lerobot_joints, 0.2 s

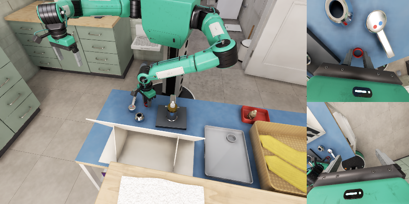R joints 102 34 -85 72 -84 104 -140, 699 -241 301, 0 0 -100, 0 -100 0, 110. L joints 94 26 -113 101 89 -68 49, 556 83 15, 0 1 -100, -42 -91 -1, 32. Torso joints 565. Camera 1162 432 759, -61 -31 -72, -44 90 -1
{"right_j1.pos": 102.1, "right_j2.pos": 33.5, "right_j3.pos": -84.8, "right_j4.pos": 72.2, "right_j5.pos": -84.0, "right_j6.pos": 104.3, "right_j7.pos": -140.1, "right_grip.pos": 100, "left_j1.pos": 94.2, "left_j2.pos": 25.7, "left_j3.pos": -113.4, "left_j4.pos": 100.5, "left_j5.pos": 89.4, "left_j6.pos": -68.3, "left_j7.pos": 49.4, "left_grip.pos": 29, "t1.pos": 564.6}

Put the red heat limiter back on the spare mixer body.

{"right_j1.pos": 102.1, "right_j2.pos": 33.5, "right_j3.pos": -84.8, "right_j4.pos": 72.2, "right_j5.pos": -84.0, "right_j6.pos": 104.3, "right_j7.pos": -140.1, "right_grip.pos": 100, "left_j1.pos": 94.1, "left_j2.pos": 25.7, "left_j3.pos": -113.3, "left_j4.pos": 100.5, "left_j5.pos": 89.4, "left_j6.pos": -68.3, "left_j7.pos": 49.4, "left_grip.pos": 16, "t1.pos": 564.6}
